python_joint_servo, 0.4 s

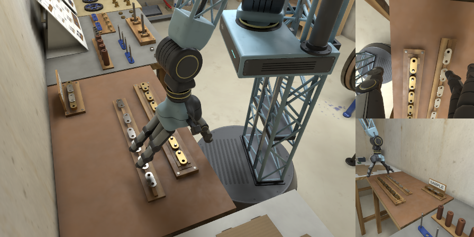R joints -72 33 -22 126 32 25 4, 370 415 77, 0 3 -100, 94 33 1, 152, tips 0 -92 176, 30 124 157, 0 90 178, -30 125 156. Torso joints 537. Camera 404 949 672, -4 -74 -67, -100 6 -1
arm.servo_j([-1.250, 0.576, -0.389, 2.204, 0.561, 0.437, 0.070])
arm.gripper.move(0.152)
arm.move_thumb(0.000, -0.092, 0.176)
arm.move_index(0.030, 0.124, 0.157)
arm.move_middle(0.000, 0.090, 0.178)
arm.move_ring(-0.030, 0.125, 0.156)
torso.move(0.537)

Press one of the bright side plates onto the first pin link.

arm.servo_j([-1.235, 0.579, -0.394, 2.184, 0.551, 0.453, 0.064])
arm.gripper.move(0.132)
arm.move_thumb(0.000, -0.077, 0.176)
arm.move_index(0.030, 0.125, 0.157)
arm.move_middle(0.000, 0.074, 0.178)
arm.move_ring(-0.030, 0.126, 0.156)
